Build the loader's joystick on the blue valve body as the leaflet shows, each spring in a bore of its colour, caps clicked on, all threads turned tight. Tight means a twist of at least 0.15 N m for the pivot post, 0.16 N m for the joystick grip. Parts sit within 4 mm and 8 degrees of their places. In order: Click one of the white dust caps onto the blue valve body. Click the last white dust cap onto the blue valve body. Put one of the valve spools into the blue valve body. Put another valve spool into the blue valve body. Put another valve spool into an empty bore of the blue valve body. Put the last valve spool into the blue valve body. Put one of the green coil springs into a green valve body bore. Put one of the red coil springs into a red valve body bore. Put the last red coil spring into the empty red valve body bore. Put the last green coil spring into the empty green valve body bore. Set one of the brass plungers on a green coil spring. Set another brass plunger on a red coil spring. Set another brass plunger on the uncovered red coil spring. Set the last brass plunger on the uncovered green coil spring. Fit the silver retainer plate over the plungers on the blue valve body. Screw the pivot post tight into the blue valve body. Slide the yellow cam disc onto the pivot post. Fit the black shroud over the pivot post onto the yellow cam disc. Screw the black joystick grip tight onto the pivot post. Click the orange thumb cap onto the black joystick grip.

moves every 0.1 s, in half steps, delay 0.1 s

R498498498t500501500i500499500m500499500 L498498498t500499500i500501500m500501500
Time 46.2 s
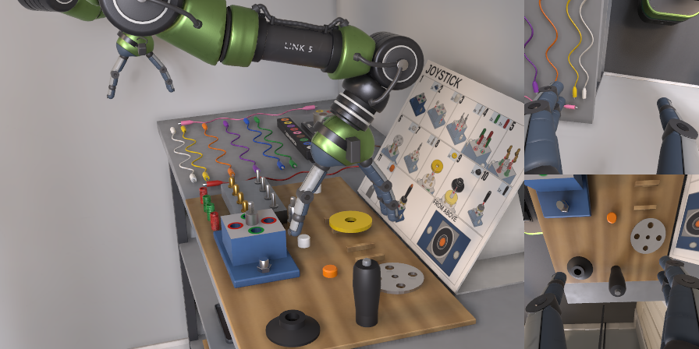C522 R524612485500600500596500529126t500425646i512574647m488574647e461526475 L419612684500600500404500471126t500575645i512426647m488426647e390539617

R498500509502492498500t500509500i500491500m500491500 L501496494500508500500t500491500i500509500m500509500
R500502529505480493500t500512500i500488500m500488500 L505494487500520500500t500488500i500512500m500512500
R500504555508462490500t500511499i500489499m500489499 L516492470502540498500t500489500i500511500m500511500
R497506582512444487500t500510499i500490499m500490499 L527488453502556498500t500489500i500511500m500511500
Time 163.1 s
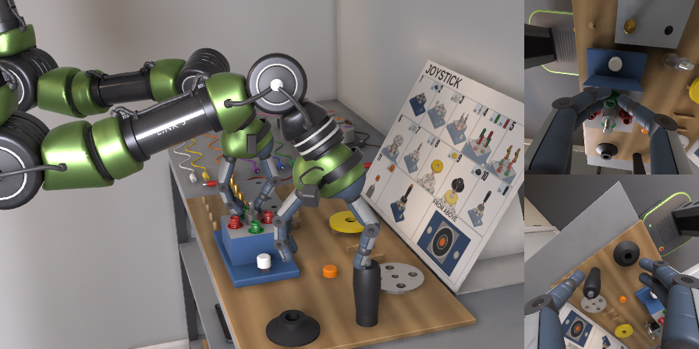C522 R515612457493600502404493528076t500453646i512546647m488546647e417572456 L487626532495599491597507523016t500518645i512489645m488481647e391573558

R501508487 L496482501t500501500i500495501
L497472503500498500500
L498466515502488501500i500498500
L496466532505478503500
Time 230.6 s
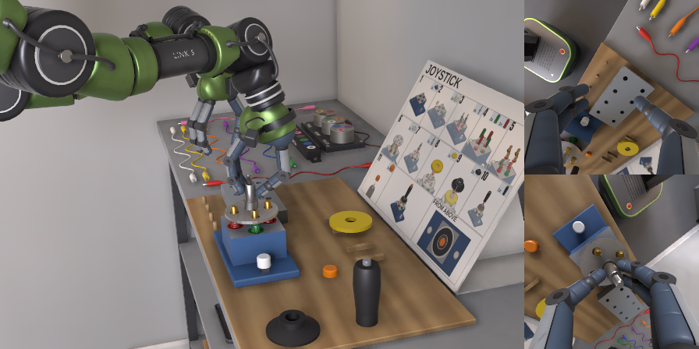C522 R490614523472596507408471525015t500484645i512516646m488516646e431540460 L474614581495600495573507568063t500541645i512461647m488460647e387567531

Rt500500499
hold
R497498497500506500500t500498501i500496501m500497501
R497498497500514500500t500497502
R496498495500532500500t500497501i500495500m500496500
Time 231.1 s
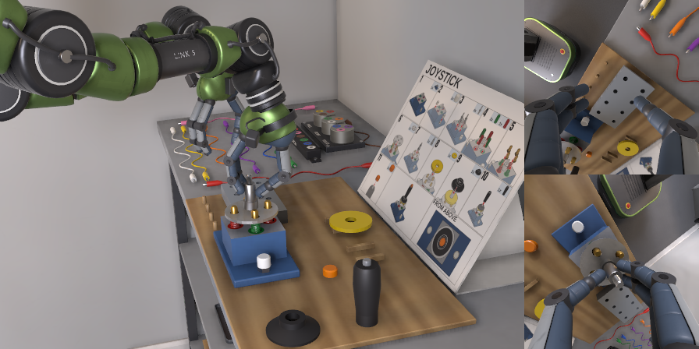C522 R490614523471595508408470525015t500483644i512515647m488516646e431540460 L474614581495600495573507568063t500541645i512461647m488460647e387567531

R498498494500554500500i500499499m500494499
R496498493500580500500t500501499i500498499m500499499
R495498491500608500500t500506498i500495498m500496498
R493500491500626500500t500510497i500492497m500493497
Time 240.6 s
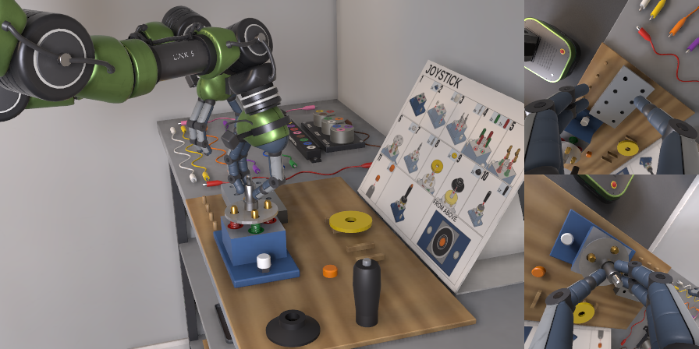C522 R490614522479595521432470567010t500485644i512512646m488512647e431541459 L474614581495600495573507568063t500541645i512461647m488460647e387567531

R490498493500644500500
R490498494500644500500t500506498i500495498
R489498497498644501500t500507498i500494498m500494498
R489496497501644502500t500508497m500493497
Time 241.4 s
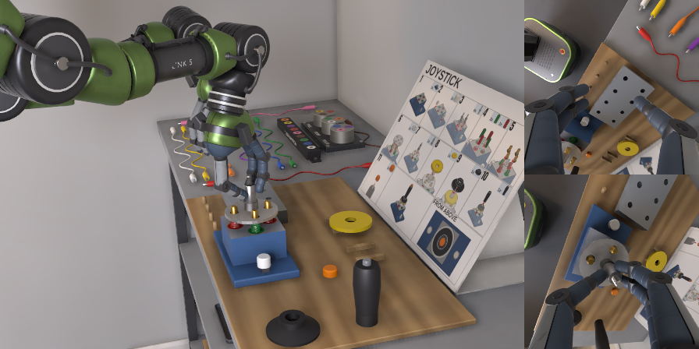C522 R488614523523595519573470562010t500485644i512512646m488512647e430542459 L474614581495600495573507568063t500541645i512461647m488460647e387567531

R495496504500646500500
R495496505501646502500t500507498i500494498m500493497
R497496505502646501500t500508497m500492496
R499496504502644499500
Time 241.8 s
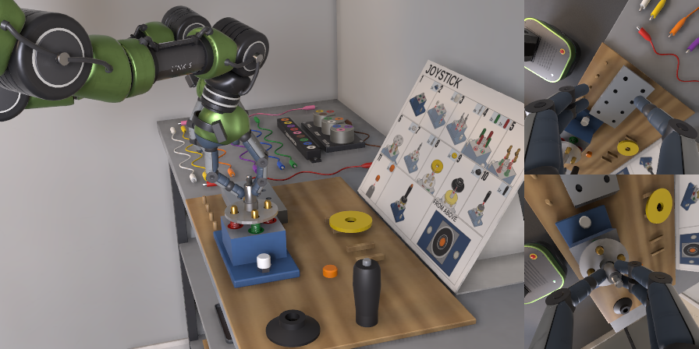C522 R488614523530595495594470488010t500485644i512512646m488512647e430541460 L474614581495600495573507568063t500541645i512461647m488460647e387567531

R501498504502644499500i500493497
R503496503502644499500t500507498i500494498m500493498
R505496503502644499500t500508497i500493497m500492497
R504496501502644499500
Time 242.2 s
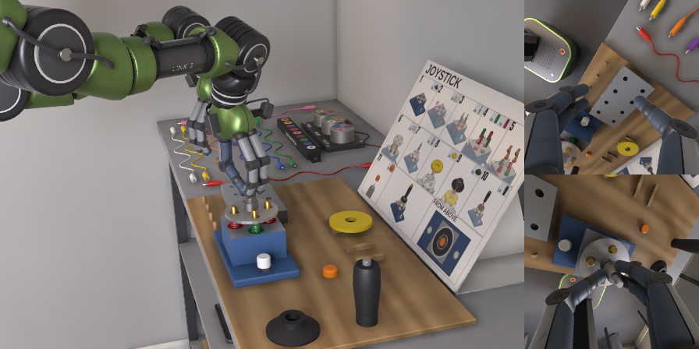C522 R489614524517595475555469422010t500485644i512512646m488512647e431540461 L474614581495600495573507568063t500541645i512461647m488460647e387567531

R506498498502644499500
R506498498502640499500
R504498499502618499500t500506498i500495498m500493497
R501496498501590498500t500504499i500496499m500495498
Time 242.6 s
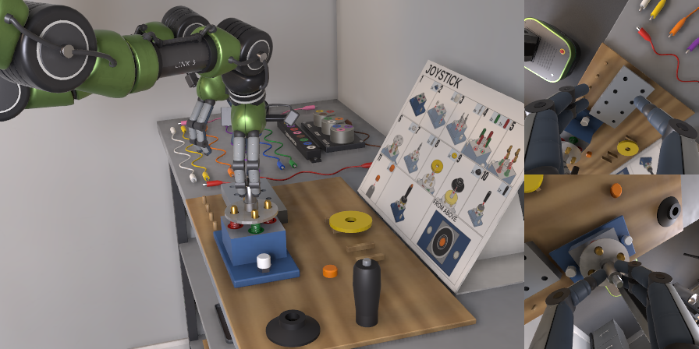C522 R489614524494595470481469407010t500485644i512512646m488512646e432539461 L474614581495600495573507568063t500541645i512461647m488460647e387567531

R501496498499560498500t500505498i500495498m500494497
R499496498499536498500
R499498498500518500500t500505499i500495498m500494498
hold
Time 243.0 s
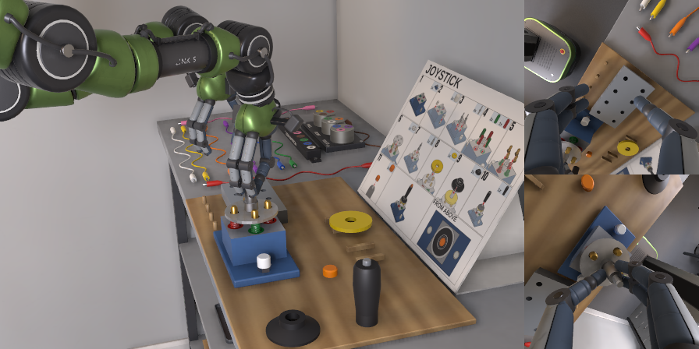C522 R490614524484595474450470419011t500485644i512513647m488513646e432539461 L474614581495600495573507568063t500541645i512461647m488460647e387567531

Rt500506498i500493497m500492497
Ri500492497m500491496
R497496497500500500500t500507497
hold
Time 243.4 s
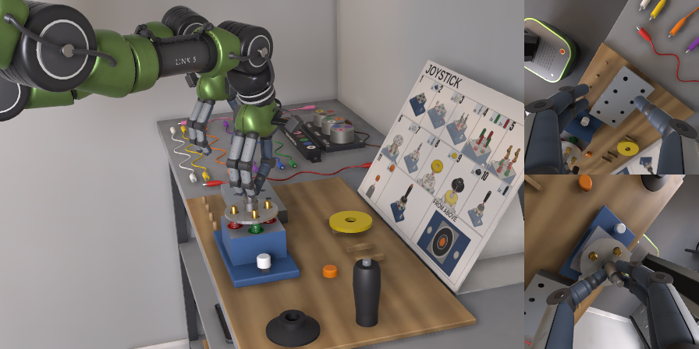C522 R490614524484595475449470420010t500485644i512513646m488513646e432539461 L474614581495600495573507568063t500541645i512461647m488460647e387567531

hold
hold
R498496499500498500500t500503499i500496499m500495499
R498496499500496500500t500500501i500499500m500500501
R498496499500488500500t500499500i500502500m500501500
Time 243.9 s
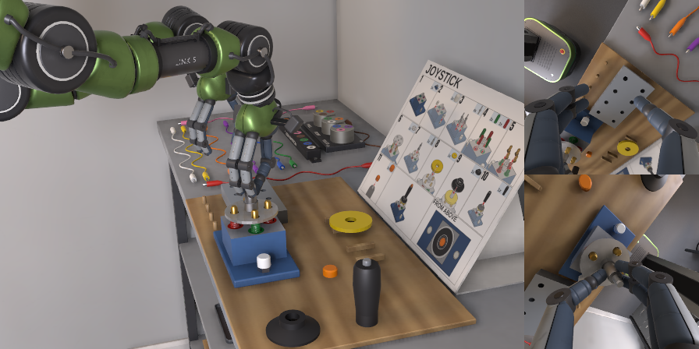C522 R490614524484595475449470420010t500485644i512513647m488513647e432539461 L474614581495600495573507568063t500541645i512461647m488460647e387567531

R498498499500480500500t500497499i500503499m500502499
R495498497500462500500t500498499i500502499m500502499
R493498498500442500500
R491498496500412500500t500501500
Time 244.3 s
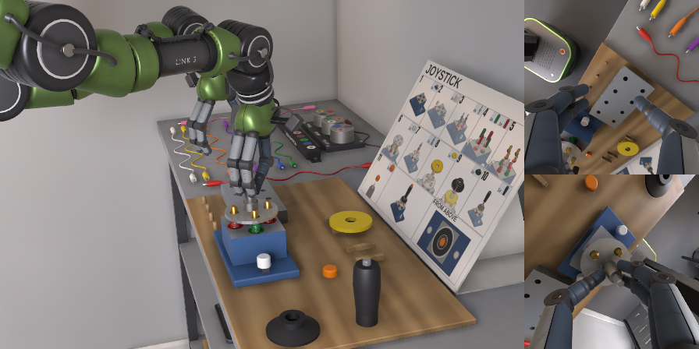C522 R490614524487595473458470415016t500483644i512516646m488516647e432539461 L474614581495600495573507568063t500541645i512461647m488460647e387567531

R491498496500384500500
R491498496500366500500
R491498496501358502500
R490498494501356502500
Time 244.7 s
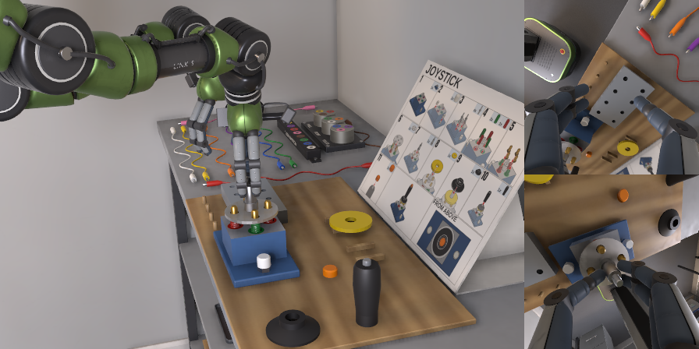C522 R489614524504595469512469406016t500483644i512516646m488516646e431540461 L474614581495600495573507568063t500541645i512461647m488460647e387567531

R492496494501356502500
R492496492501354502500
R493498491501354502500
R495498489501354502500
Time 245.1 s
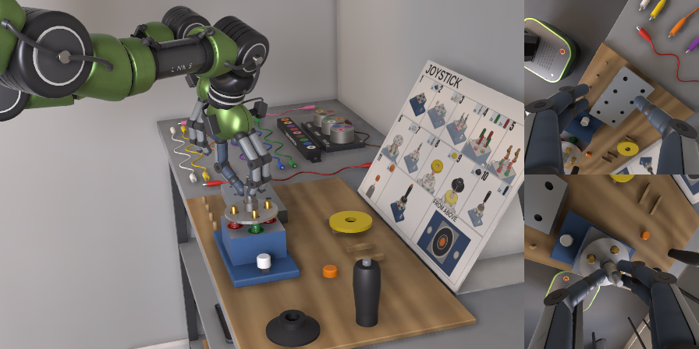C522 R488614523525595482578469445016t500483644i512516646m488516646e430541460 L474614581495600495573507568063t500541645i512461647m488460647e387567531

R497498488501356502500
R497498488501356502500
R499498490501356502500
R502498491498356501500
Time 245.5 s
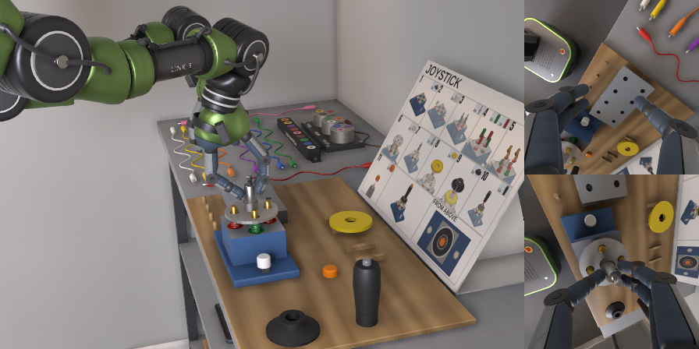C522 R488614523530595507593470521016t500483644i512516646m488516646e430542459 L474614581495600495573507568063t500541645i512461647m488460647e387567531

R502498491498354501500
R502498493498354501500
R502498493498354501500t500501500
R505498495498356501500
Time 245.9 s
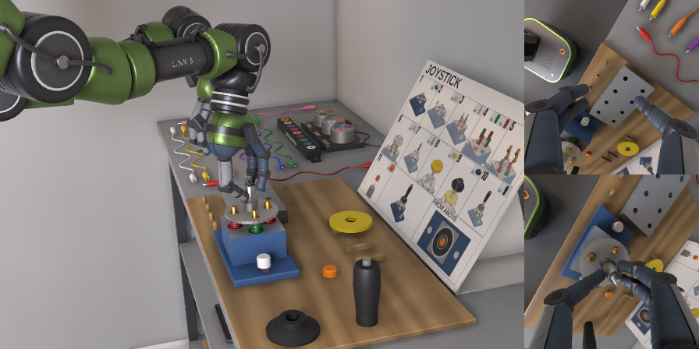C522 R489614522515595526547470583016t500483644i512516646m488516646e430542459 L474614581495600495573507568063t500541645i512461647m488460647e387567531

R505498496500354500500
R506498498500354500500
R504498499500354500500t500501500
R502496501499356498500
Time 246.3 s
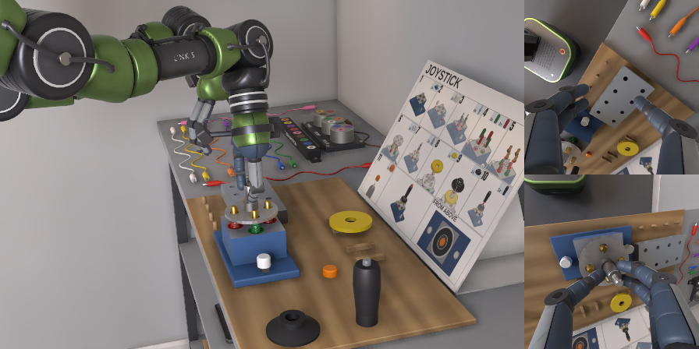C522 R490614522490595529471470591016t500483644i512516646m488516646e431541459 L474614581495600495573507568063t500541645i512461647m488460647e387567531

R502496501499356498500
R501498504499354498500
R501498504499354498500
R499498504500354500500
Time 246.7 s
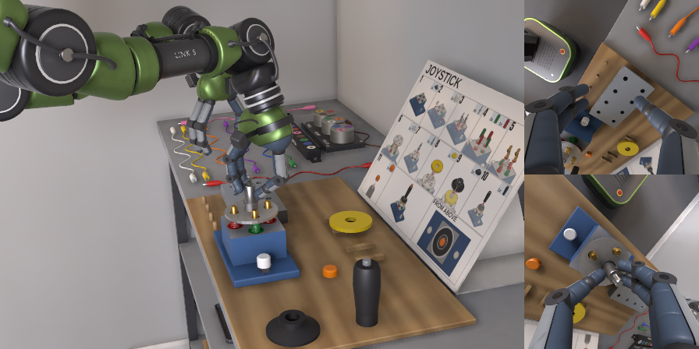C522 R490614523472595512413470539016t500483645i512516646m488516646e432540460 L474614581495600495573507568063t500541645i512461647m488460647e387567531

R497498505500360500500
R497498503502382499500
R499498502501410498500t500502500
R498498499501442498500
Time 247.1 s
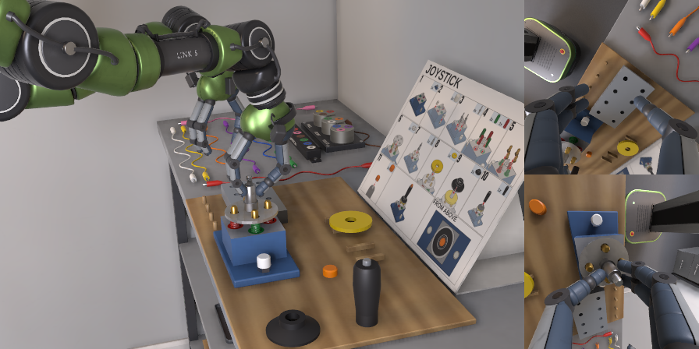C522 R490614524471595488412469465016t500483645i512516646m488516646e432538461 L474614581495600495573507568063t500541645i512461647m488460647e387567531

R497498497502464499500
R497498497
hold
R499498496500498500500t500500499
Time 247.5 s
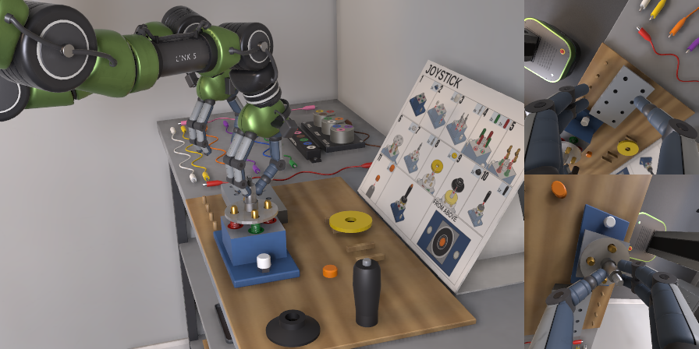C522 R490614524476595482424470442015t500484645i512517646m488516646e432539461 L474614581495600495573507568063t500541645i512461647m488460647e387567531

hold
R497498497
hold
Rt500502501i500496500m500495500
R497498497500502500500
Rt500497501i500501500m500495500
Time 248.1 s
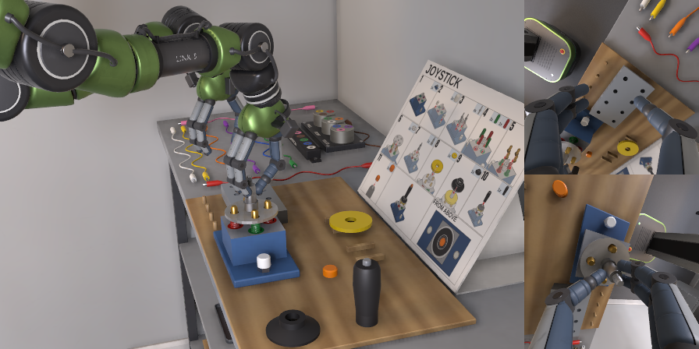C522 R490614524476595481425470442013t500485645i512516647m488515647e432539461 L474614581495600495573507568063t500541645i512461647m488460647e387567531

R499498496500504500500t500501500i500498499m500499499
R499498496500508500500t500505498i500495498m500496498
R499498496500516500500t500507497m500495497
R499498496500530500500t500505498
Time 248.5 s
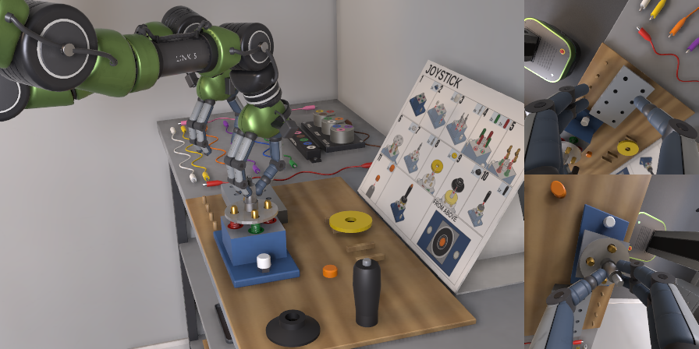C522 R490614524476595482423470444012t500485645i512515646m488513647e432539461 L474614581495600495573507568063t500541645i512461647m488460647e387567531

R500496494500548500500t500505498i500495498m500494498
R500496492500576500500i500494498
R499496490499606498500t500506498
R499498488499628498500
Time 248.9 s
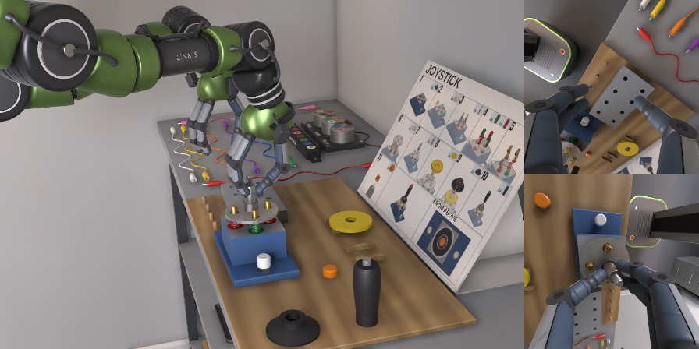C522 R490614523471595490410469470011t500485644i512514646m488513646e432539461 L474614581495600495573507568063t500541645i512461647m488460647e387567531

R497498488499640498500
R494498487499644498500t500507498
R494498487499644498500m500494498
R493498490500644500500t500509496i500494498m500493497
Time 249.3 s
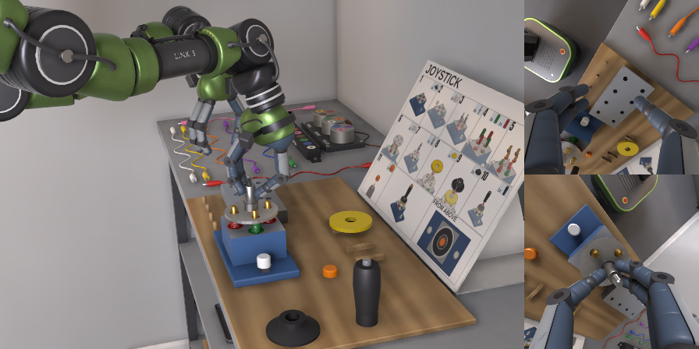C522 R490614523473595514415470543011t500485645i512513646m488512646e431540460 L474614581495600495573507568063t500541645i512461647m488460647e387567531

R491498490500644500500
R490498493500644500500t500509497
R488496493498644501500
R488496495498644501500
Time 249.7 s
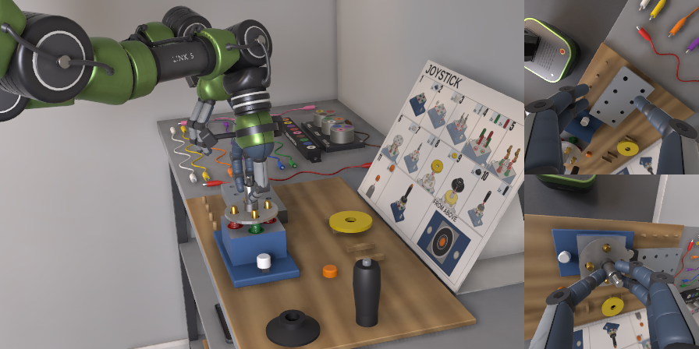C522 R489614522492595529475470592010t500485644i512513646m488512646e431542459 L474614581495600495573507568063t500541645i512461647m488460647e387567531

R489498497500644500500
R487498499500644500500
R490498501500644500500
R490496503501644502500
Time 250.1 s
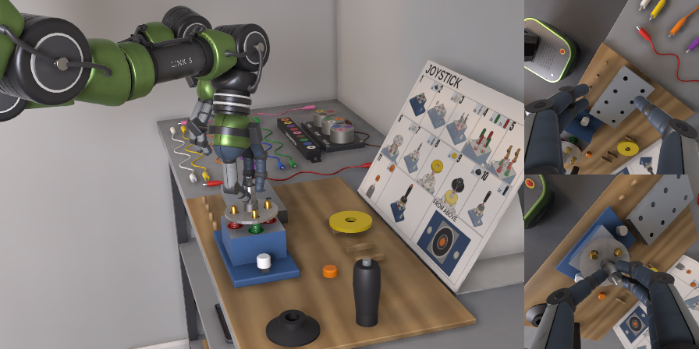C522 R489615522517595525550470581010t500485644i512513646m488513646e430542459 L474614580495600495573507568063t500541645i512461647m488460647e387567531

R493496504501644502500
R493496506502644501500
R495496505502644499500
R497498505502646499500
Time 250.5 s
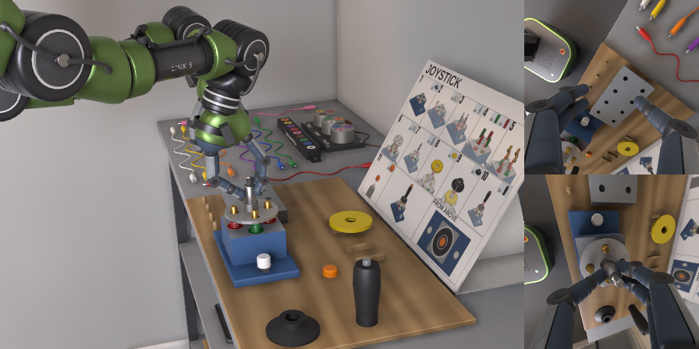C522 R488615523530595505594470518010t500485644i512513646m488513646e430541460 L474614581495600495573507568063t500541645i512461647m488460647e387567531

R500498506500646500500
R502498506500646500500
R503496503502644499500
R503496503502644499500
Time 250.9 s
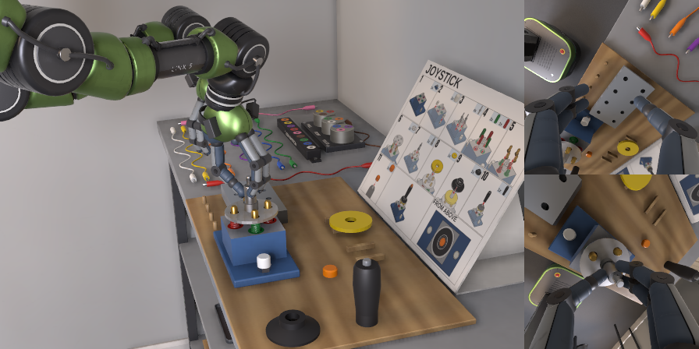C522 R488615524524595481576469443010t500486644i512513646m488513646e431540461 L474614581495600495573507568063t500541645i512461647m488460647e387567531

R504498501502644499500
R506498500502644499500
R506498498501644498500
R505496496501630498500
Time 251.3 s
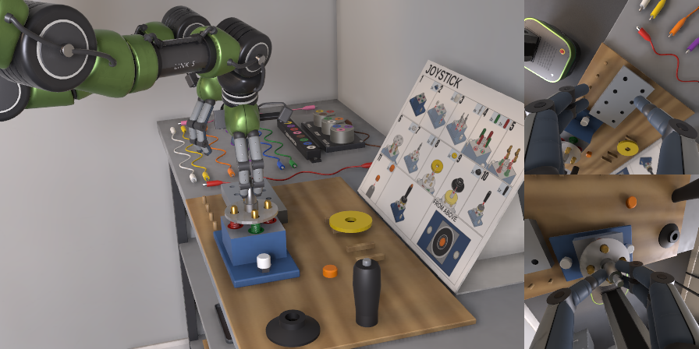C522 R489615524502595469509469405010t500485644i512513646m488513646e432539461 L474614581495600495573507568063t500541645i512461647m488460647e387567531

R503496497501604498500
R501498496502574499500
R501498496502546499500
R499496496500526500500
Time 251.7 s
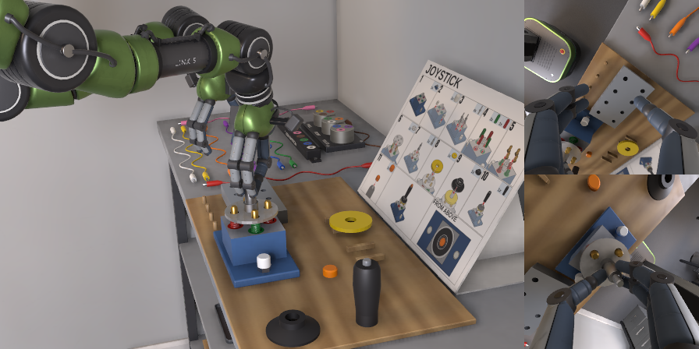C522 R490615524486595473455470416010t500486644i512514646m488513646e432539461 L474614581495600495573507568063t500541645i512461647m488460647e387567531

hold
hold
hold
hold
hold
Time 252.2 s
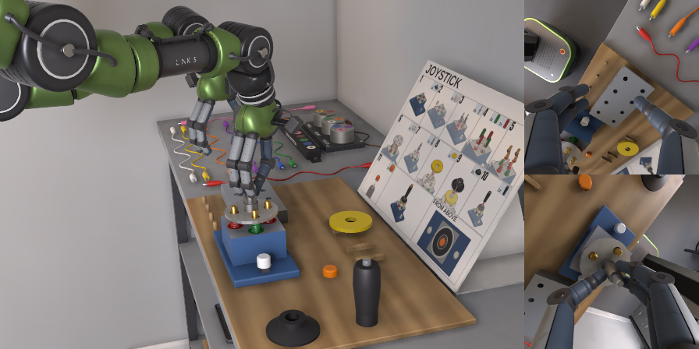C522 R490615524484595474449470420010t500486644i512514646m488513646e432539461 L474614581495600495573507568063t500541645i512461647m488460647e387567531

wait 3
Rt500504499i500496499m500496499
R497496497500496500500t500499500i500499500m500499500
R497496497500490500500t500499500i500501500m500501500
R497496497500480500500t500498500i500503500m500503500
R495496497500462500500
R493498498500442500500
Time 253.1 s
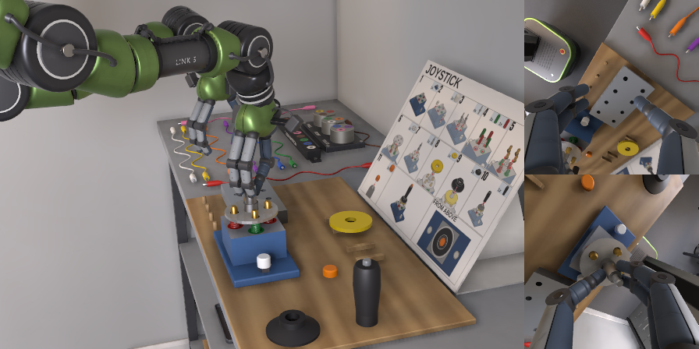C522 R490614524485595474453470417014t500483645i512515646m488514647e432539461 L474614581495600495573507568063t500541645i512461647m488460647e387567531

R491498498500412500500
R491498496500384500500
R491498496500364500500
R490498494502356501500
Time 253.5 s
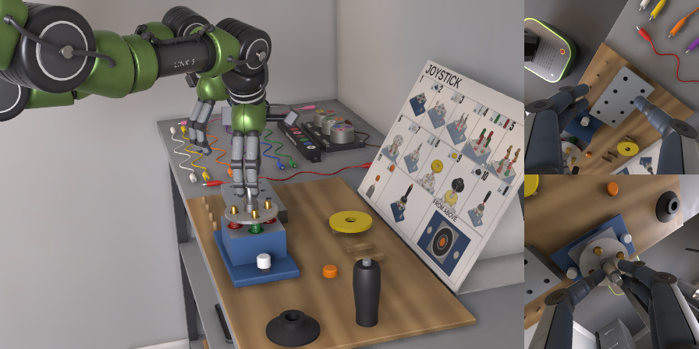C522 R489614524498595469493469405017t500483645i512517646m488516647e431539461 L474614581495600495573507568063t500541645i512461647m488460647e387567531

R490498494502354501500
R492498494501354502500t500501499
R492498492501354502500
R493498491501354502500
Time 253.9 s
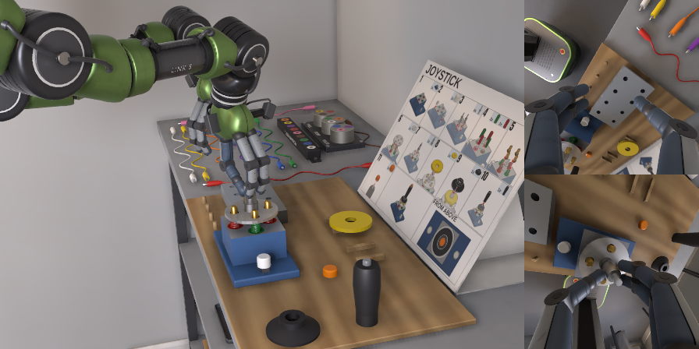C522 R488614523521595478565469431017t500482645i512517646m488516647e430541460 L474614581495600495573507568063t500541645i512461647m488460647e387567531

R495498491501354502500t500501500
R497498490500354500500
R497498490500354500500
R499498490498354501500
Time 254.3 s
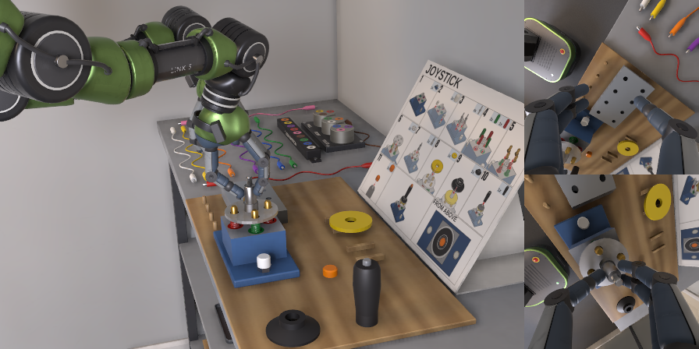C522 R488614523531595501595469503016t500483644i512517646m488516647e430542459 L474614581495600495573507568063t500541645i512461647m488460647e387567531

R501498489498354501500
R502496491498354501500
R502498493498354501500
R505498495498354501500
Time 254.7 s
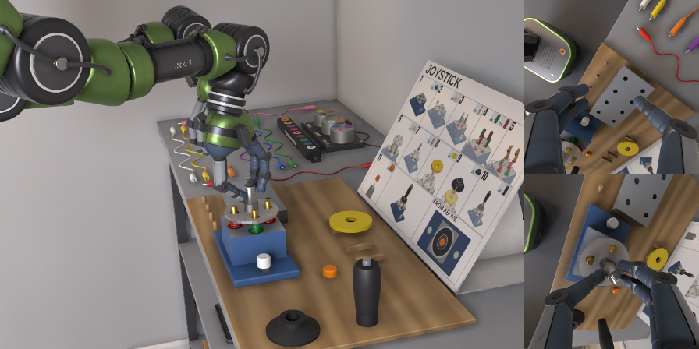C522 R489614522520595523562469572016t500483644i512517646m488516647e430542459 L474614581495600495573507568063t500541645i512461647m488460647e387567531

R505498495498352501500
R505498496498352501500
R503498497498352501500
R504498499499358498500
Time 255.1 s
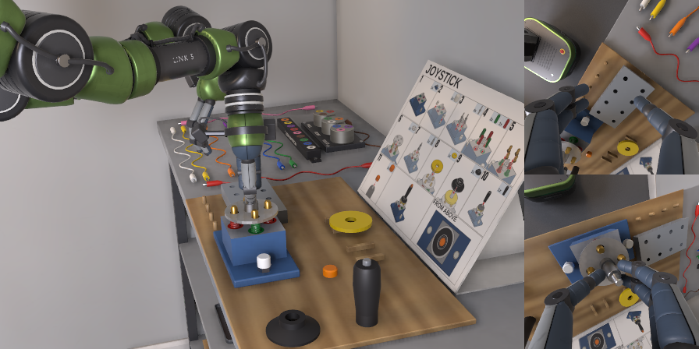C522 R489614522496595530487470594016t500483645i512517646m488516647e431541459 L474614581495600495573507568063t500541645i512461647m488460647e387567531

R502498499499380498500
R502498499499410498500
R499498498499442498500
R499496498500464500500
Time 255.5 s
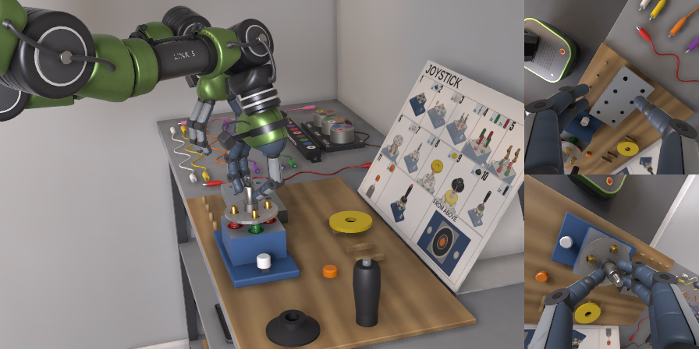C522 R490614522477595520428470563016t500483644i512517646m488516647e431540460 L474614581495600495573507568063t500541645i512461647m488460647e387567531

R497496497500482500500
hold
R497498497
hold
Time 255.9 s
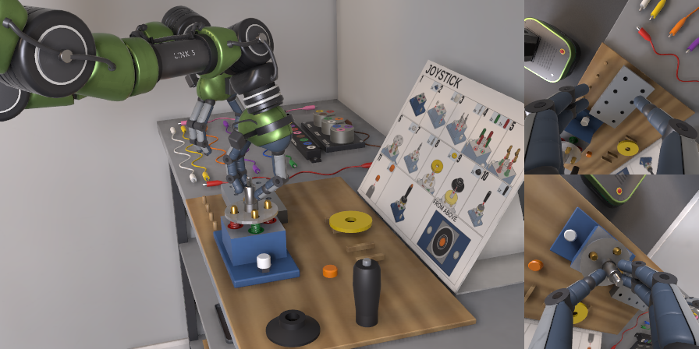C522 R490614522475595516419470551016t500483644i512517646m488516647e431540460 L474614581495600495573507568063t500541645i512461647m488460647e387567531

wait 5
R497500497
hold
hold
Rt500499500
hold
hold
Rt500503501i500496500m500495500
hold
R499498498500504500500t500500501i500495500m500495500
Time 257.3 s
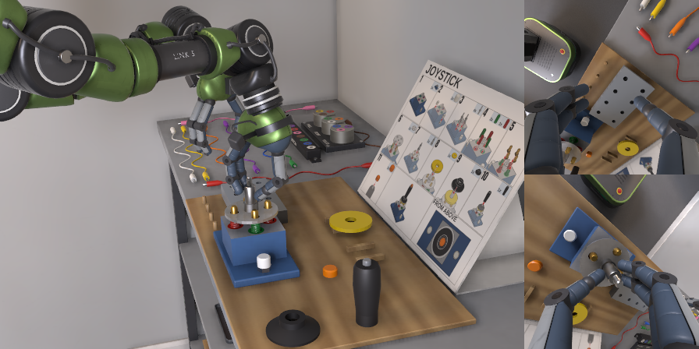C522 R490615522475595516419470551016t500483645i512516646m488515647e431540460 L474614581495600495573507568063t500541645i512461647m488460647e387567531

R499498496500506500500t500498500i500495500m500500499
R497498497500510500500t500505498i500497499m500495498
R499498496500516500500t500514494i500492496m500489495
R499498496502526499500t500518493i500489495m500486495
